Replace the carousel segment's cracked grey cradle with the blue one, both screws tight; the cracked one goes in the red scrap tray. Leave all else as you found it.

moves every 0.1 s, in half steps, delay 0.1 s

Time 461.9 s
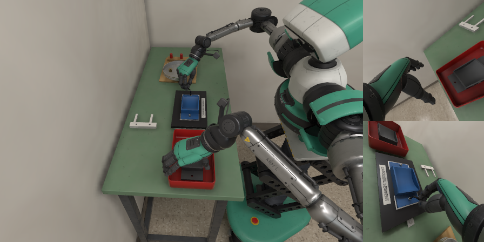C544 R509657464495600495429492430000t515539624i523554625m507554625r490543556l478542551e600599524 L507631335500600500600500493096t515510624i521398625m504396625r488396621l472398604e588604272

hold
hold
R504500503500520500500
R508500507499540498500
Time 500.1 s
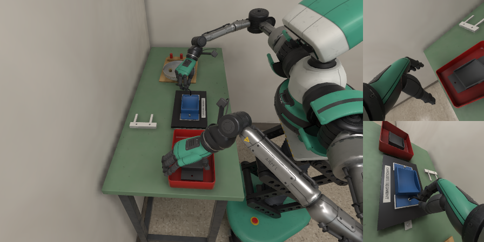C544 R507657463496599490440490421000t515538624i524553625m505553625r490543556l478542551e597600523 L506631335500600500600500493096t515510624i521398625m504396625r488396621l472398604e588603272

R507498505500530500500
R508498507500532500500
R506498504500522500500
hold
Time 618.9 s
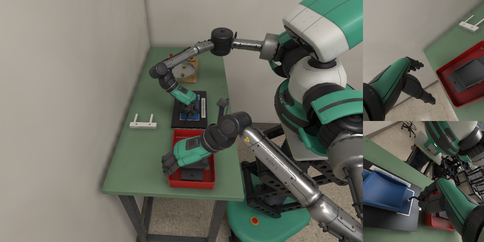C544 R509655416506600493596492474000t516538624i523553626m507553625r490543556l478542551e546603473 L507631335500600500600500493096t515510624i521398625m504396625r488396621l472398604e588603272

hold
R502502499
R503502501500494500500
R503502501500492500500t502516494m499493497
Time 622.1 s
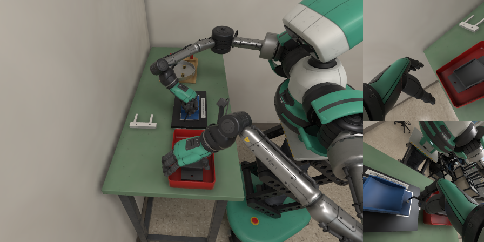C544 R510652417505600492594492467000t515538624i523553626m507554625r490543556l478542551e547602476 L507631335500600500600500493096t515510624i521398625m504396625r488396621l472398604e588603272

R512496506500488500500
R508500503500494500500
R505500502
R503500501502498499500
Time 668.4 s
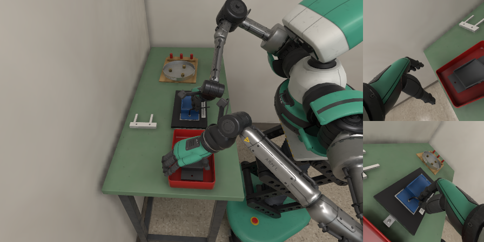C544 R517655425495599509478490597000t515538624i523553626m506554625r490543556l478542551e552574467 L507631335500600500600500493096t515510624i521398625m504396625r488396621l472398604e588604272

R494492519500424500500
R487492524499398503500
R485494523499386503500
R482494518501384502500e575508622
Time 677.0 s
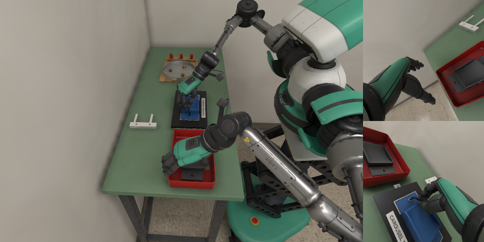C544 R508657429492599493410490457000t515538624i525552626m506553625r490543556l478542551e578588513 L507631335500600500600500493096t515510624i521398625m504396625r488396621l472398604e588604272

R522500500500590500500e442484448
R522498496502592499500e427476427
R521498492502594499500e421486414
R519500489502594499500e422496404
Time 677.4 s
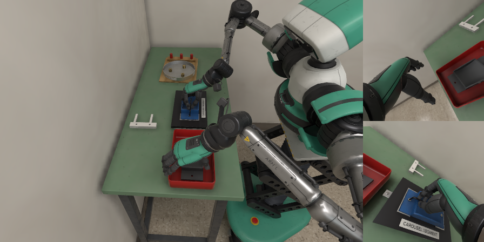C544 R512657430489599498403490520000t515538624i525552626m506554625r490543556l478542551e567586504 L507631335500600500600500493096t515510624i521398625m504396625r488396621l472398604e588603272

R518500487502592499500e431502398
R515500486504580498500e448494412
R511500486503560496500e468480424
R506498490502536499500e487476451
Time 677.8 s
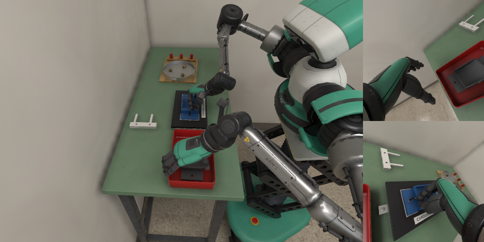C544 R516657428490599506435489576000t515538624i525552626m506554625r490543556l478542551e554585485 L507631335500600500600500493096t515510624i521398625m504396625r488396621l472398604e588603272

hold
hold
hold
hold
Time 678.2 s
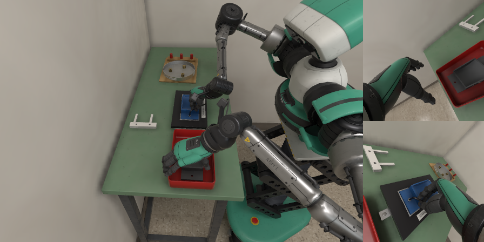C544 R517657427491599508448489585000t515538624i525552626m506554625r490543556l478542551e552582479 L507631335500600500600500493096t515510624i521398625m504396625r488396621l472398604e588603272

hold
R502498495500516500500e496494482
R503498492499530498500t504516494i497491496e493484463
R503500492499530498500e495478458
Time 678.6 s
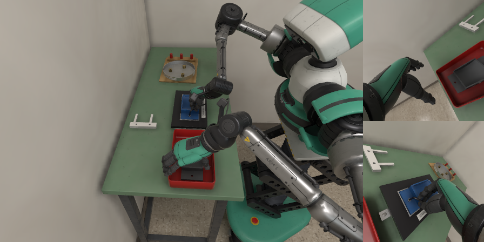C544 R517657427492599508452489587000t515538624i525552626m506554625r490543556l478542551e551581477 L507631335500600500600500493096t515510624i521398625m504396625r488396621l472398604e588603272

R501498493500522500500e500476467
R501500497500512500500
R500500500
hold
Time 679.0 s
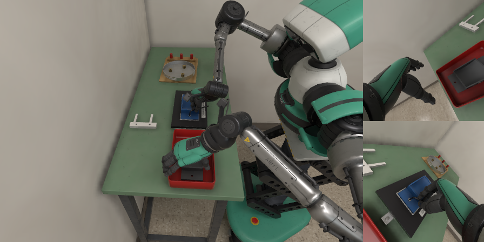C544 R517657425494599509467489594000t516538624i525553626m506554625r490543556l478542551e551578471 L507632335500600500600500493096t515510624i521398625m504396625r488396621l472398604e588603272

hold
hold
hold
R500498500
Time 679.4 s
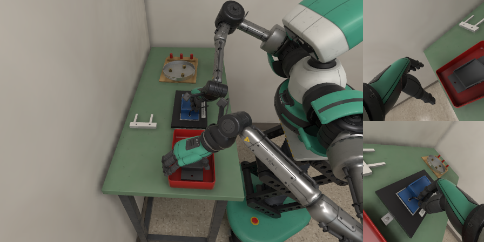C544 R517657425494599509467489594000t516538624i525553626m506554625r490543556l478542551e551578471 L507631335500600500600500493096t515510624i521398625m504396625r488396621l472398604e588603272

R500496500
R500492500
R500490500
R500488500500498500500
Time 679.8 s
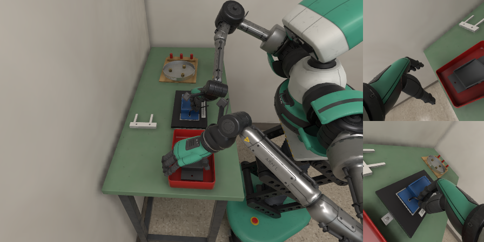C544 R517656425494599509467489594000t516538624i525553626m506554625r490543556l478542551e551577471 L507631335500600500600500493096t515510624i521398625m504396625r488396621l472398604e588603272

R498488505501480502500
R496490511501454502500e521478534
R491494518500422500500e538474570
R486494522500398500500e557480599
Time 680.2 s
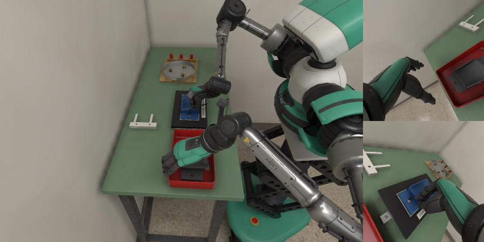C544 R516654426492599508452489587000t516538624i525552626m506554625r490543556l478542551e553575475 L506631335500600500600500493096t515510624i521398625m504396625r488396621l472398604e588603272

R483494519499388503500e573494618
R479492512499384503500e583514622
R477494507501384502500e585530612
R477494502499390503500e575536586
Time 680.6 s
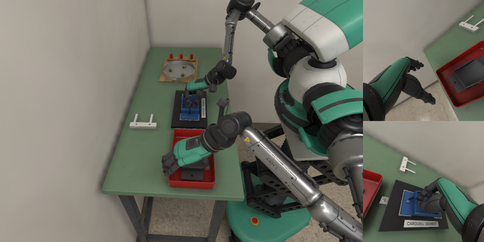C544 R512653430489599500404490526000t516538624i525552626m506554625r490543556l478542551e568573497 L507631335500600500600500493096t515510624i521398625m504396625r488396621l472398604e588603272

R481494498499410503500e553524554
R487496495498432501500e529504524
R488500494498444501500
R487498495498446501500
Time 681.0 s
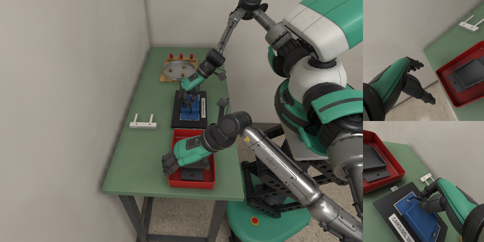C544 R509653429492599494409490460000t516538624i525552626m506554625r490543556l478542551e579577509 L507631335500600500600500493096t515510624i521398625m504396625r488396621l472398604e588603272

R487498495498446501500e495526507
R488496494498448501500e491556518
R490498494498446501500e484574517
R492498493500446500500t502516494i497490496e477572507 Le502498499
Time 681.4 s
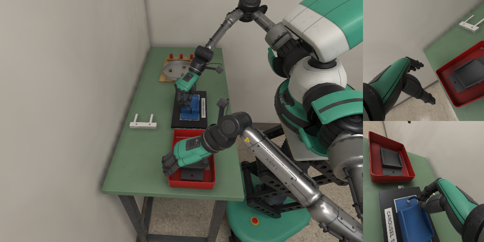C544 R507653427495599490431489428000t516538624i525553626m506554625r490543556l478542551e578582511 L507631335500600500600500493096t515510624i521398625m504396625r488396621l472398604e588603272

R493500490500440500500
R497502484500424500500
R497500479498412501500
R499500476498400501500e425530432
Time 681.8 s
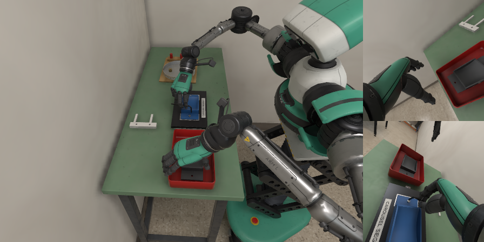C544 R505653425500599489472490405000t515538624i525552626m506554625r490543556l478542551e571595510 L507631335500600500600500493096t515510624i521398625m504396625r488396621l472398604e588603272

R505500473499388503500e419520410
R511500472499384503500e419514393
R518500473501384502500e427510382
R523500478503384501500e442502379
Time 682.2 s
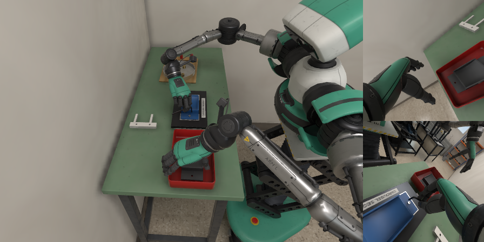C544 R507653420508599491548488413000t515538624i525552626m506554625r490543556l478542551e555601492 L506631335500600500600500493096t515510624i521398625m504396625r488396621l472398604e588603272

R525502483503384501500e458496385
R522502490504406503500
R516500497504436503500
R509500500503464501500
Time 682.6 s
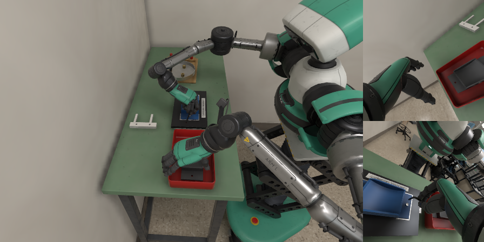C544 R511653416512599498596488474000t515538624i525552626m506554625r490543556l478542551e545601470 L506631335500600500600500493096t515510624i521398625m504396625r488396621l472398604e588603272

hold
R501500502503498501500
hold
hold
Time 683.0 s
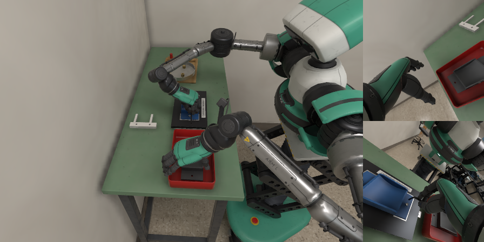C544 R513653416512599501599488490000t515538624i525552626m506554625r490543556l478542551e545601467 L507631335500600500600500493096t515510624i521398625m504396625r488396621l472398604e588603272

R500498500
hold
hold
R494510501494502501500
R487518500486502503500
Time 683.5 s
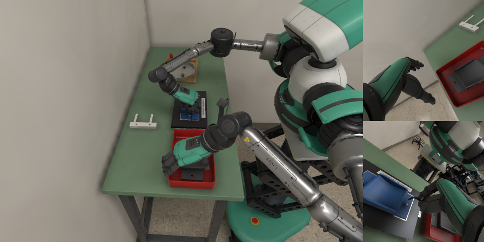C544 R512653416511599501599489490000t515538624i525552626m506554625r490543556l478542551e545601467 L507631335500600500600500493096t515510624i521398625m504396625r488396621l472398604e588603272

R487516502487502502500
R494508501492502502500
R498502501
R500500500
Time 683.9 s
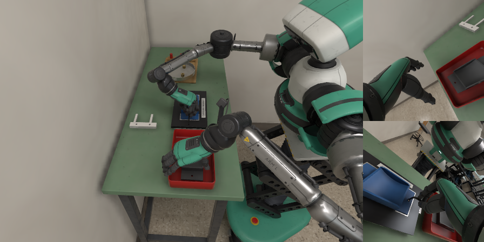C544 R510656416510599493599489489000t515538624i525552626m506554625r490543556l478542551e545603468 L507631335500600500600500493096t515510624i521398625m504396625r488396621l472398604e588603272

hold
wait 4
R502500499
R502502499
R502504499
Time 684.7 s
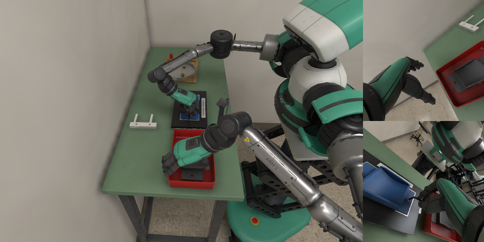C544 R510656416510599493599489489000t515538624i525552626m506554625r490543556l478542551e545604468 L507631335500600500600500493096t515510624i521398625m504396625r488396621l472398604e588603272

R502502499500498500500
R502500499500494500500
R502500499500490500500
R500502500500500500500
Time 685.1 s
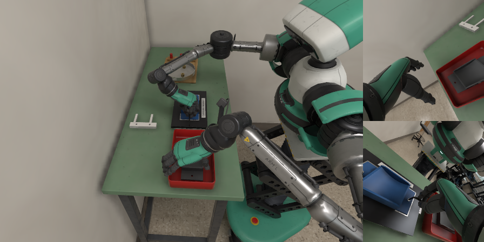C544 R511656416510599493599489492000t515538624i525552626m506554625r490543556l478542551e545604468 L507631335500600500600500493096t515510624i521398625m504396625r488396621l472398604e588603272

R500502500500508500500e501494506
R503500501500496500500
R503500501500484500500
R500500500500498500500
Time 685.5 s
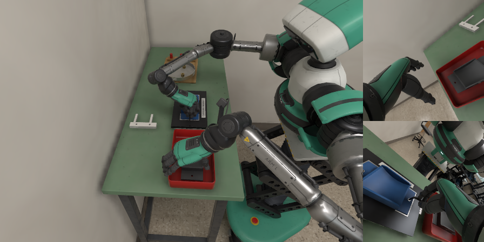C544 R511657416511599493599489495000t515538624i525552626m506554625r490543556l478542551e545603467 L507631335500600500600500493096t515510624i521398625m504396625r488396621l472398604e588603272

R497500499500518500500
R500500500500506500500
R504500503500486500500
R503500501500494500500
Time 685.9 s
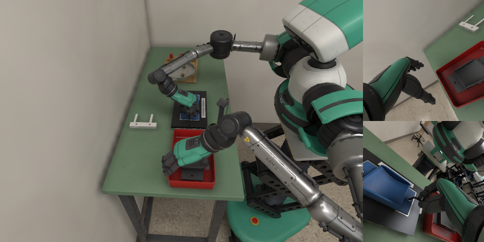C544 R511657416510599493599489493000t515538624i525552626m506554625r490543556l478542551e545604468 L507631335500600500600500493096t515510624i521398625m504396625r488396621l472398604e588603272

R498500501500512500500
R495500503500524500500
R495498503500524500500
R496498502500516500500e503494510
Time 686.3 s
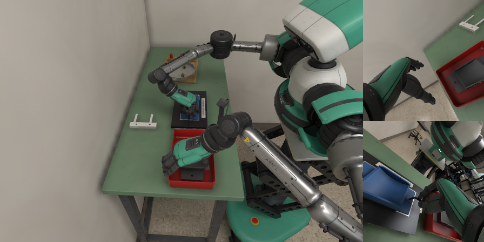C544 R510657416510599492598489484000t515538624i525552626m506554625r490543556l478542551e545604469 L507631335500600500600500493096t515510624i521398625m504396625r488396621l472398604e588603272

hold
R500500500
hold
hold
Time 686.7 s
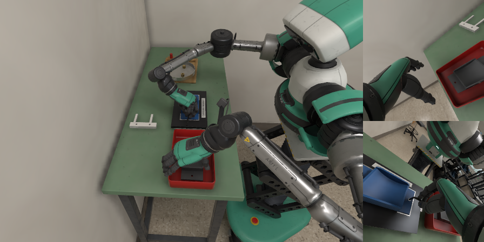C544 R510657416509599492597489479000t515538624i525552626m506554625r490543556l478542551e545604470 L507631335500600500600500493096t515510624i521398625m504396625r488396621l472398604e588603272

R503500501500490500500
R504500500500482500500
R504502500500484500500
hold
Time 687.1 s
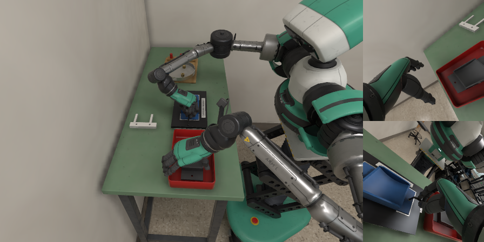C544 R510657416510599493599489487000t515538624i525552626m506554625r490543556l478542551e545604469 L507631335500600500600500493096t515510624i521398625m504396625r488396621l472398604e588603272

R498500501500508500500
R496500502500520500500
R496500502500516500500
hold
